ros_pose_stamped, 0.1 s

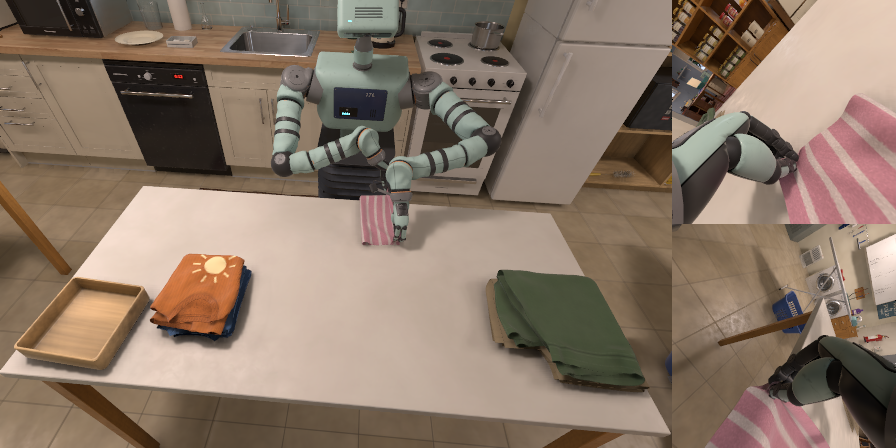R 341 123 842, 34 0 -94, 0 100 0, 0, tips 11 35 105, 19 44 106, 4 45 106. L 570 143 840, 4 1 -100, -98 -21 -4, 0, tips 11 -38 103, 18 -44 105, 4 -44 104. Base. Camera 1323 -4 1610, -72 -4 -70, -8 100 2
right_pose: {position: {x: 0.3406, y: 0.1231, z: 0.8422}, orientation: {x: 0.000, y: 0.985, z: -0.002, w: 0.174}}
right_gripper: {position: 0.0000}
right_thumb: {thumb_x: 0.0112, thumb_y: 0.0348, thumb_z: 0.1048}
right_index: {index_x: 0.0190, index_y: 0.0439, index_z: 0.1057}
right_middle: {middle_x: 0.0036, middle_y: 0.0453, middle_z: 0.1059}
left_pose: {position: {x: 0.5696, y: 0.1428, z: 0.8400}, orientation: {x: -0.777, y: 0.629, z: -0.012, w: 0.014}}
left_gripper: {position: 0.0000}
left_thumb: {thumb_x: 0.0111, thumb_y: -0.0377, thumb_z: 0.1029}
left_index: {index_x: 0.0181, index_y: -0.0437, index_z: 0.1048}
left_middle: {middle_x: 0.0035, middle_y: -0.0437, middle_z: 0.1045}
base: {forward: 0.0000, left: 0.0000, turn_left: 0.000}

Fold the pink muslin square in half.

right_pose: {position: {x: 0.3404, y: 0.1266, z: 0.8417}, orientation: {x: 0.000, y: 0.985, z: 0.000, w: 0.174}}
right_gripper: {position: 0.0037}
right_thumb: {thumb_x: 0.0132, thumb_y: 0.0318, thumb_z: 0.1038}
right_index: {index_x: 0.0170, index_y: 0.0469, index_z: 0.1057}
right_middle: {middle_x: 0.0026, middle_y: 0.0463, middle_z: 0.1049}
left_pose: {position: {x: 0.5728, y: 0.1436, z: 0.8402}, orientation: {x: -0.777, y: 0.629, z: -0.012, w: 0.014}}
left_gripper: {position: 0.0101}
left_thumb: {thumb_x: 0.0131, thumb_y: -0.0282, thumb_z: 0.1048}
left_index: {index_x: 0.0180, index_y: -0.0509, index_z: 0.1046}
left_middle: {middle_x: 0.0038, middle_y: -0.0509, middle_z: 0.1050}
base: {forward: 0.0000, left: -0.0001, turn_left: 0.000}
